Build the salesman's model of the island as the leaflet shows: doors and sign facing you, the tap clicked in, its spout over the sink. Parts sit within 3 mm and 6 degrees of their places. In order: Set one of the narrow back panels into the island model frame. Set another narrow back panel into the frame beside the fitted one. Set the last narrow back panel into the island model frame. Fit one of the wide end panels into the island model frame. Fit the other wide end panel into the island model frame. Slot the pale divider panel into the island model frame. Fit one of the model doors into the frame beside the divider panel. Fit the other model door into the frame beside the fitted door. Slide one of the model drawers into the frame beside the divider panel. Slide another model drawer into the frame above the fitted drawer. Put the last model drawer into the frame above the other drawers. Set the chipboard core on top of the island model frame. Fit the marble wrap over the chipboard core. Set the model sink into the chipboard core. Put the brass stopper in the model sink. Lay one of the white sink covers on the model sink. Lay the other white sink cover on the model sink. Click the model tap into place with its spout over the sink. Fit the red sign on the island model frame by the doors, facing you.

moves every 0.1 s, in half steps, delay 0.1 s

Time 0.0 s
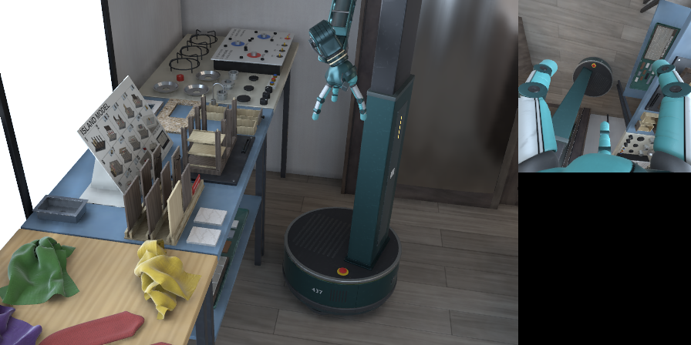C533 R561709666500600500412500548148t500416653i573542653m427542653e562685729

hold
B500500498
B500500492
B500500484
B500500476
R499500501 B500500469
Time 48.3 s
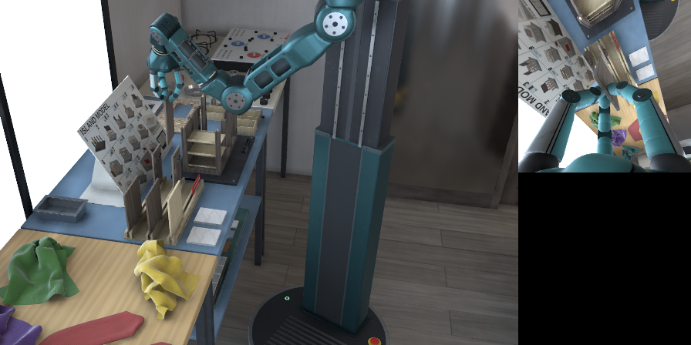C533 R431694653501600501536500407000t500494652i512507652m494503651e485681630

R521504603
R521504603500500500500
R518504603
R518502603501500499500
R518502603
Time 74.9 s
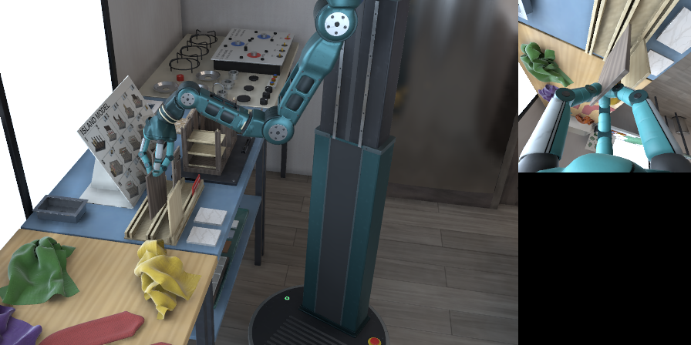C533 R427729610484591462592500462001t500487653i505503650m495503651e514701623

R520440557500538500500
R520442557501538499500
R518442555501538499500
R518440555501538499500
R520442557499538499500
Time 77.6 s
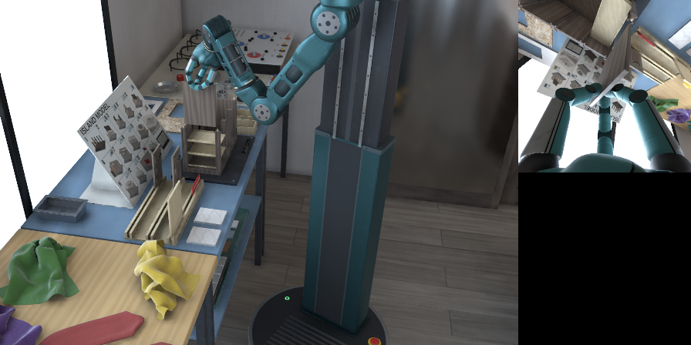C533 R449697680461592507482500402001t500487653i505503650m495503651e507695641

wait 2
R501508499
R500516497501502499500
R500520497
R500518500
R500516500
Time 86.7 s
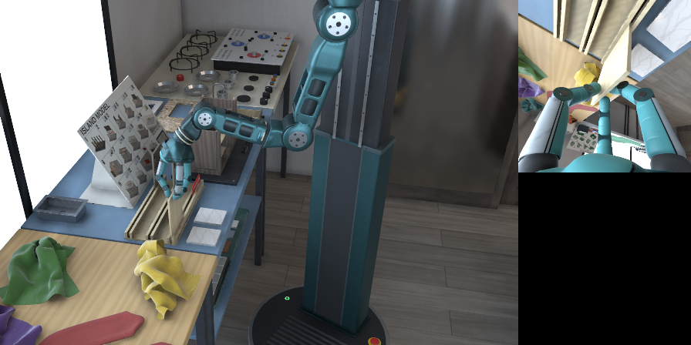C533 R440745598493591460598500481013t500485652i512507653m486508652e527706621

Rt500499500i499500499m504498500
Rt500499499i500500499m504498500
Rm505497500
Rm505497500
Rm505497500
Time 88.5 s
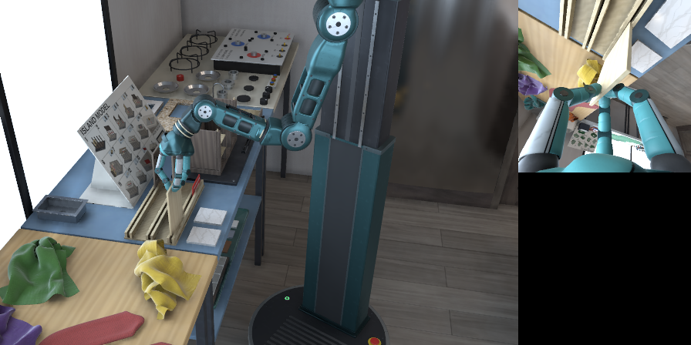C533 R440738599492591460598500480001t500487651i506503649m495503651e525705621

R510444561500530500500
R511438571499536499500
R511434574500538497500
R511434574501538499500
R511434574501538499500
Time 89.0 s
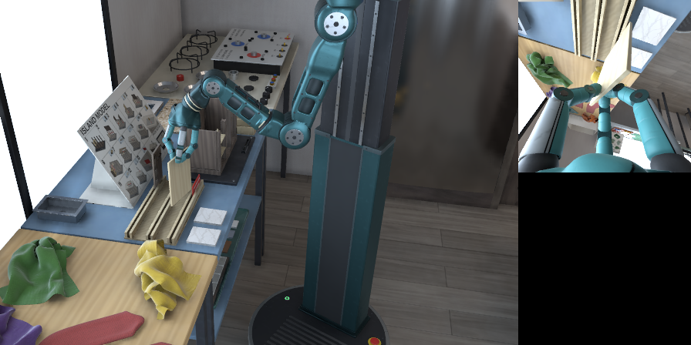C533 R443722615481591464588500453001t500487651i506503649m495503651e525705624

R511432576501538499500
R511434576501538499500
R511436576501538499500
R510438578501538499500
R510448581501538499500
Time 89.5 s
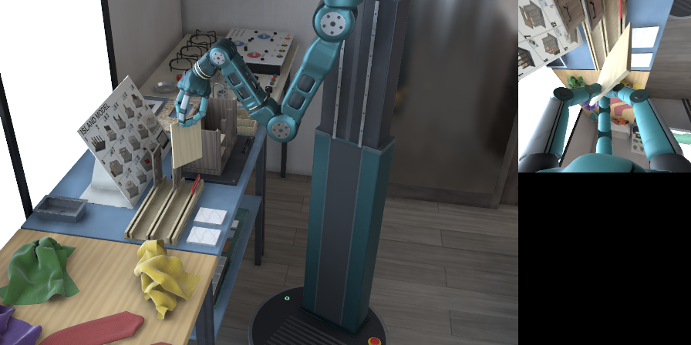C533 R445705636470591473566500425001t500487651i506503649m495503651e516702629

R511460582500538500500
R512472586500538500500
R512482592501538499500
R512494595501538499500
R514502596501538499500
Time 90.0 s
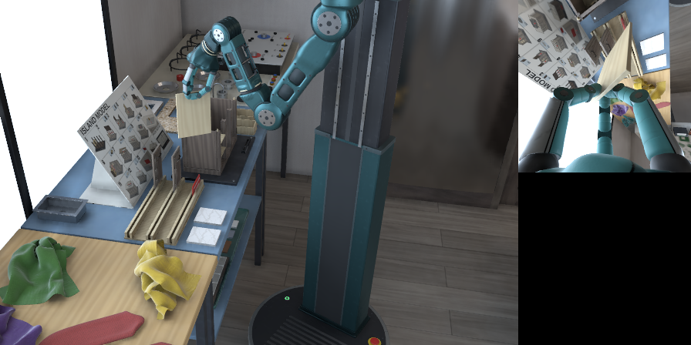C533 R448695660462591486535500406001t500487651i506503649m495503651e509697638

R514506599501538499500
R514506599501538499500
R514508596501538499500
R512506592501536499500
R510504572500530500500
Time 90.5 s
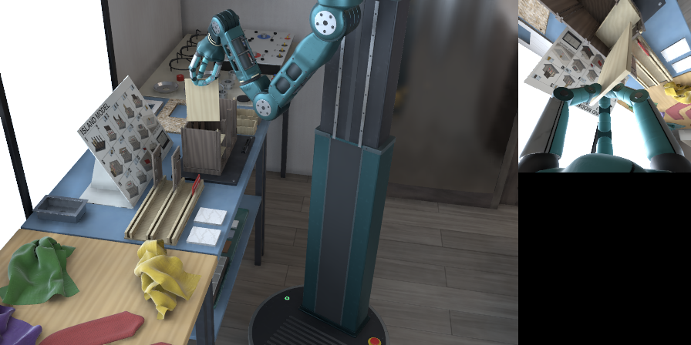C533 R451696687461592500500499400001t500487651i506503649m495503651e509695647

R507504550501522501500
R504502524
R501500507
R500498500501500499500
hold
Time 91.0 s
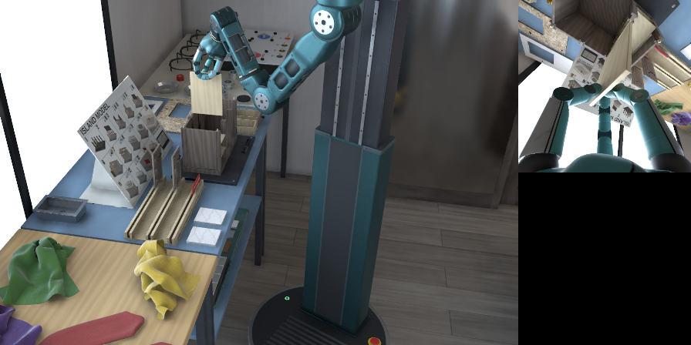C533 R453697700461592506483500401001t500487651i506503649m495503651e508693652

R500500497
hold
hold
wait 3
R500508500501502501500
R499516499
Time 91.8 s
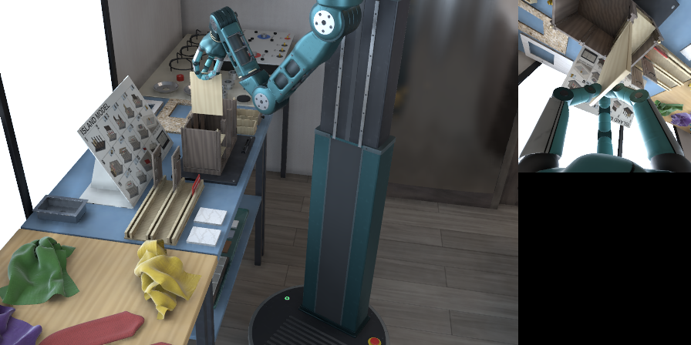C533 R453697699461592507483500401001t500487651i506503649m495503651e508693652

R499520499
R500518500
R500516500
R500514500
R500508500
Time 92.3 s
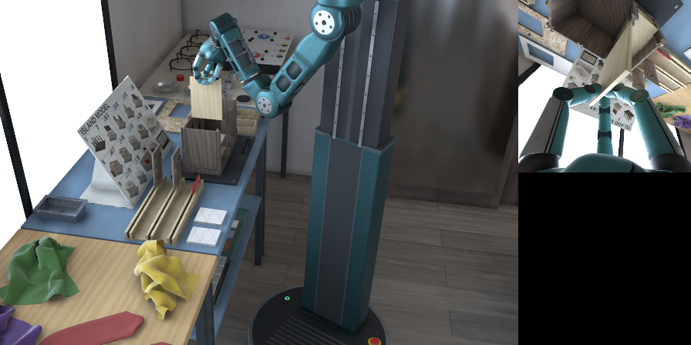C533 R453702699461592508482501402001t500487651i506503649m495503651e511695649

hold
hold
R501522499
R500548500
R500574500m528484475
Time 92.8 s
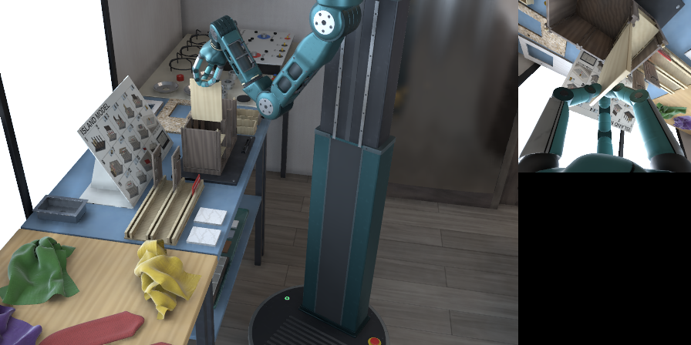C533 R453705700461592508482501402001t500487651i506503649m495503651e512696648

R500590500
R501598499
R501596499
R501580499
R500558500
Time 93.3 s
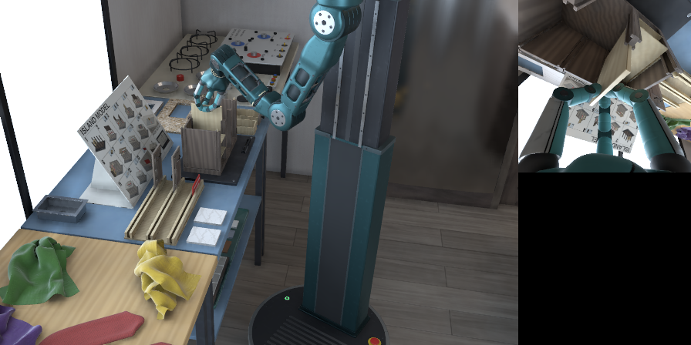C533 R453729699461592507483500402001t500487651i506503649m495503651e521702642

R500538500
R500522500t500519490i480489485m522487482
R501510499t500506497i493496496m508495495
Rt500499500i501500500m499500500
Rt500499500
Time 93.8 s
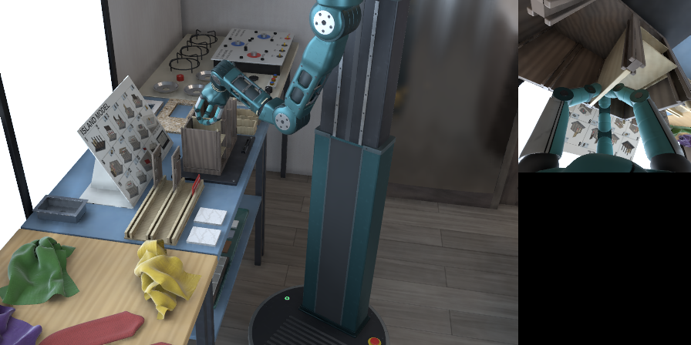C533 R453739699461592507482501402001t500486652i506503650m495503651e524703640

R500500500t500499500i501501500m499501500
Rt500499499i501501499m499501499
Rt500496499i505503500m495503499
Rt500495500i507504501m490506500
Ri507504502
Rt500499501i505503502m494503501
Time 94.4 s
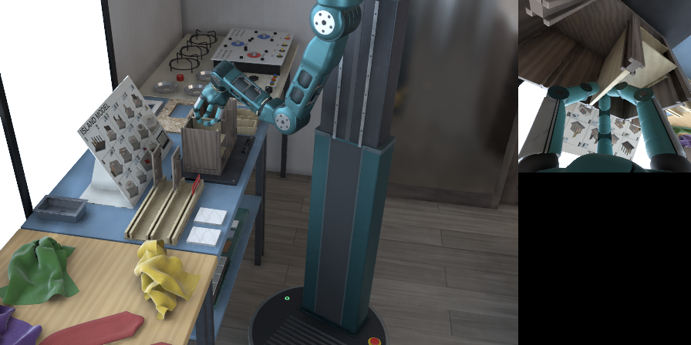C533 R453739699461592508482501402017t500479652i513507650m487508651e524703640

Rt500502501m498501501
hold
hold
hold
hold
R500482500
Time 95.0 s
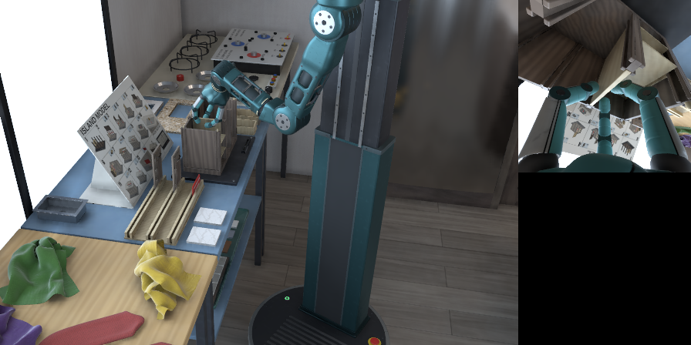C533 R453739699461592508482501402021t500481653i516509652m483510652e524703640

R496468496500498500500t500497500i503502501m498501500
R486468486500494497500
R475476472500490492500m498501500
R456478453500484486500
R439478436501478482500
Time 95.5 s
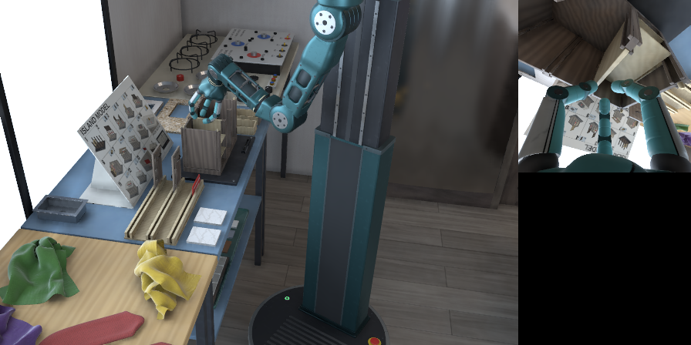C533 R450732696463593506486501401026t500478653i519511653m482511652e520702640

R427482426502474479500
R425490422502472476500
R425500419502470476500
R425510422500470477500
R428522425500472477500
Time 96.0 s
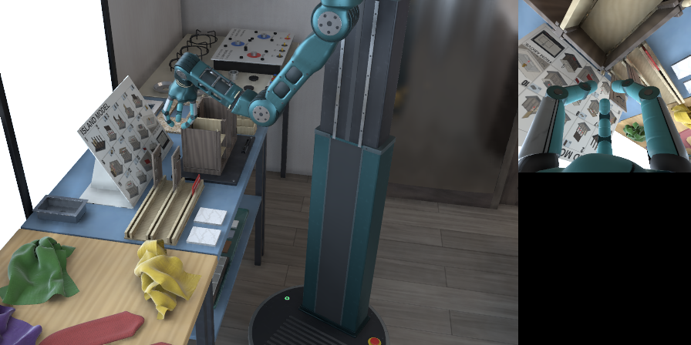C533 R432729676482598501511503401027t500478653i519511653m481511652e503694637

R432528429502474479500
R448524442501480484500
R466518460500486492500
R483508480499492496500
hold
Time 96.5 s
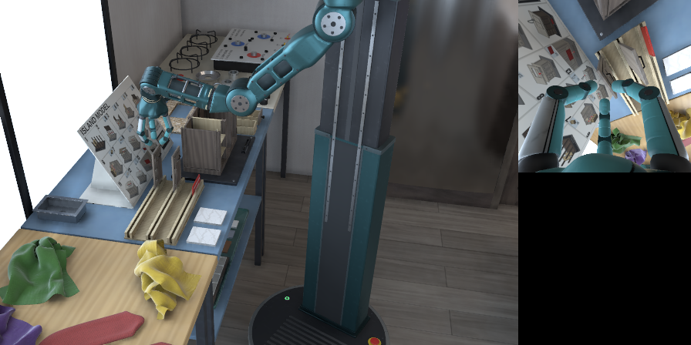C533 R417736659499600500532500405027t500478653i519511653m481511652e488683632

R501500501
hold
hold
hold
hold
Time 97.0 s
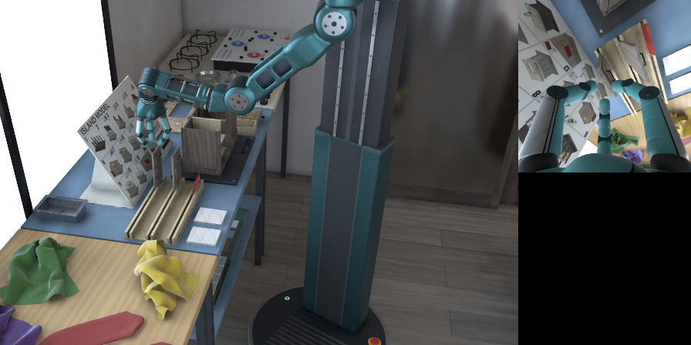C533 R416736658500600500534500406027t500478653i519511653m481511652e487683632

R501518501501500501500
R504536501501500504500
R503540500
R500534500
R500522500
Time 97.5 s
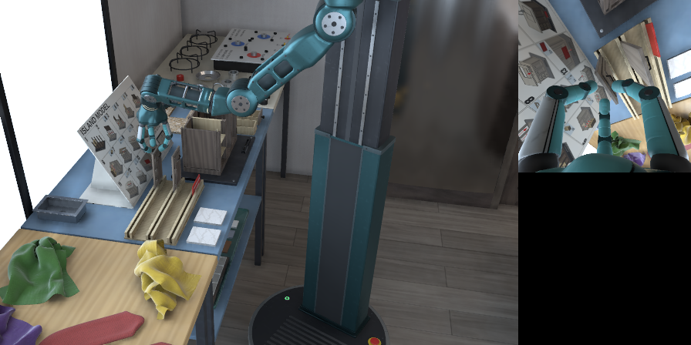C533 R416742659498600500534501406027t500478653i519511653m481511652e489684632

hold
hold
Rt500503500i497498500m502499500
Rt500506500i495497500m504498500
hold
Rt500506500i495497500m504497500
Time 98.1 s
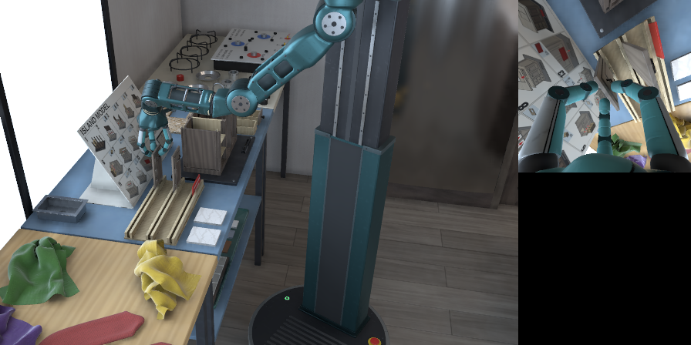C533 R416745659498600500534501406023t500481653i517510653m482510652e489684632

Rt500505500i495497500m504497500
Rt500506500i495497500m504497500
Rt500500499i499499499m505497500
Rt500499499m505497500
Rm506497499
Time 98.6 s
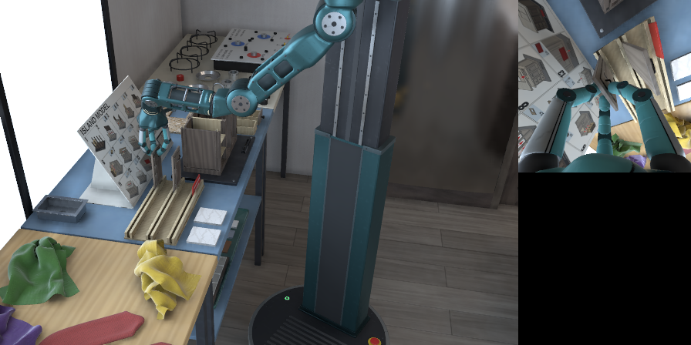C533 R416744659498600500534501406012t500487653i513508654m488507653e489684632

Rm504498499
Rt500510496i485492492m513493492
Rt500519490i474485483m523486482
Rt500525485i466480473m531482473
Rt500520487m528484475
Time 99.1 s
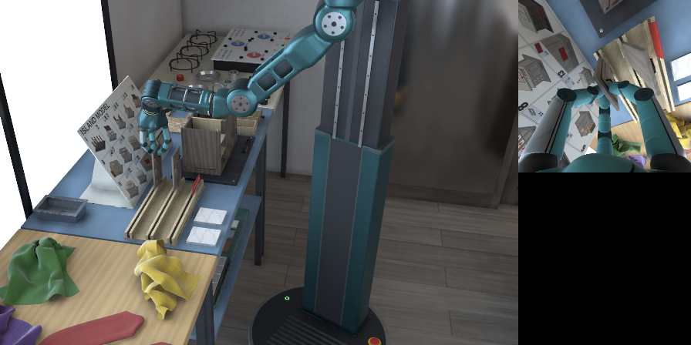C533 R416745659498600500534501406003t500493650i514508653m494503651e489684632

hold
Rm527485476
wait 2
R500480500
R500460503
R503454508
R507454518
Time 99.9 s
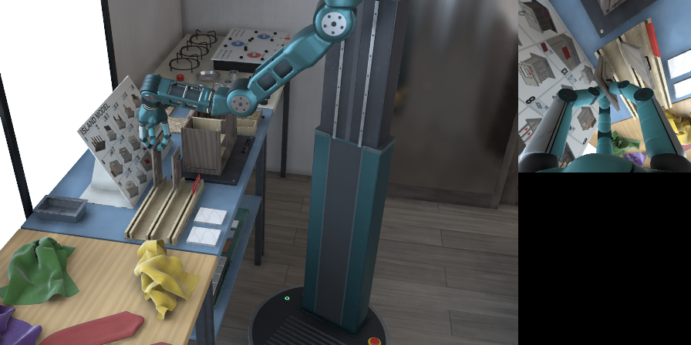C533 R416739659498600500534501406002t500494649i514508653m495503650e489684632

R515448535
R521436552500500497500
R525428562
R527422567500500497500
R527422567499500496500
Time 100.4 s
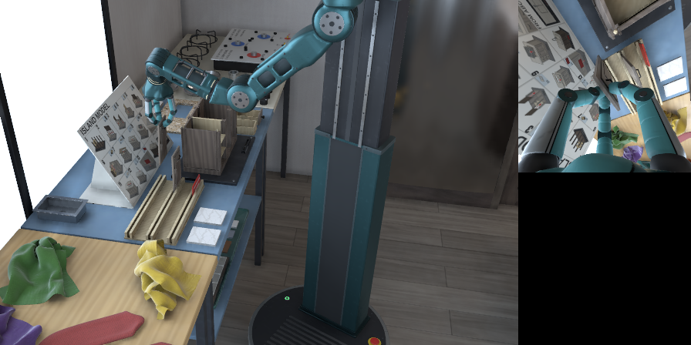C533 R421723672499600500533501406002t500494649i514508653m495503650e489684637

R527422567
R528422565500500497500
R532426564500500497500
R541436561500500497500
R551448557500500497500
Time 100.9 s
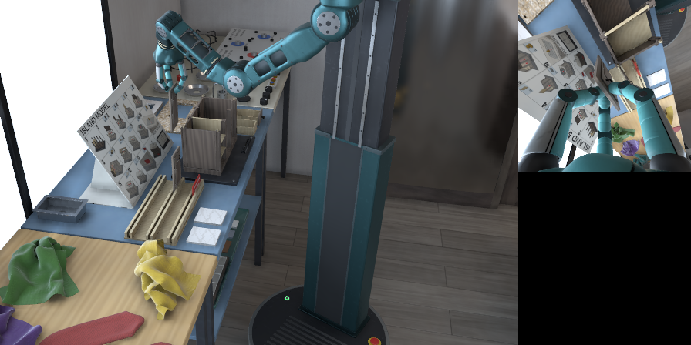C533 R429702689501600500534499406002t500494649i514508653m495503650e487677648

R566464550499500496500
R578478544
R589494539500500497500
R597504533500500497500
R599508529499500496500
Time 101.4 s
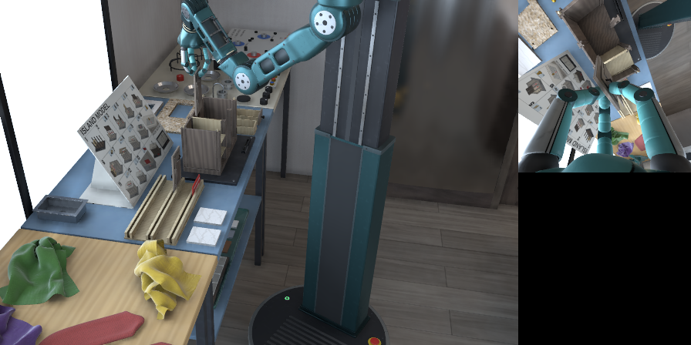C533 R450695702504600499534498406002t500494649i514508653m495503650e494679657

R592508527499500496500
R573508523
R551506514500500497500
R524502507
hold
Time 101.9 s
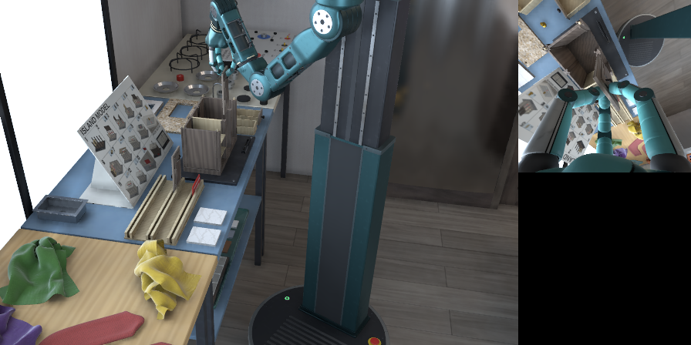C533 R470697708506600499534497406002t500494649i514508653m495503650e505686661

hold
hold
hold
hold
hold
hold
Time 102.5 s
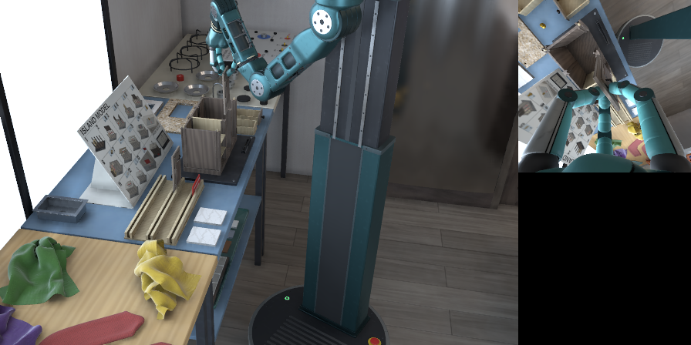C533 R470697708506600499534497406002t500494649i514508653m495503650e506686661

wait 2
R503506500500502503500
R504512501499506507500
R503518500
R501520499
R501520499
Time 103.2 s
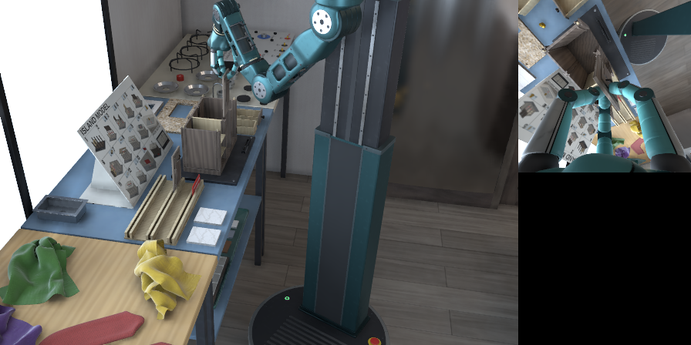C533 R470701708503600498531497405002t500494649i514508653m495503650e508689660

R500516500
R500510500
hold
hold
hold
R500522500
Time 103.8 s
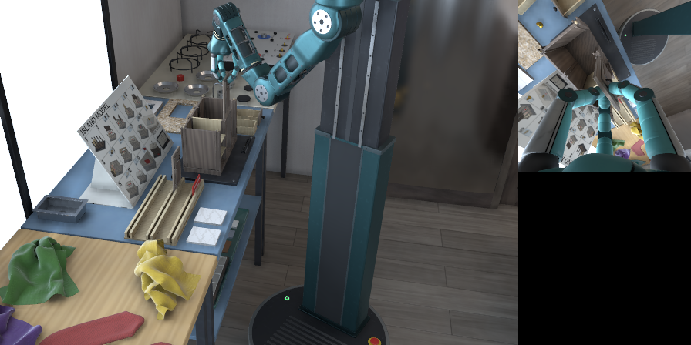C533 R470703708503600498531497405002t500494649i514508653m495503650e509690659

R500548500
R500574500
R500590500
R501598499
R501596499
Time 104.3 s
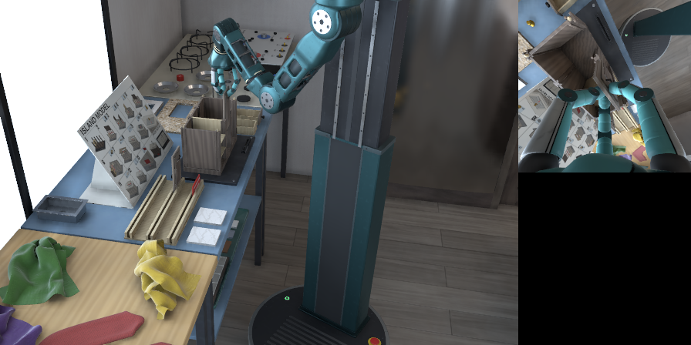C533 R470718708504600498531497405002t500494649i514508653m495503650e514695654

R500580500
R500560500
R500538500
R500524500t500517488i467481474m526485477
Rt500511493i474485482m519489485
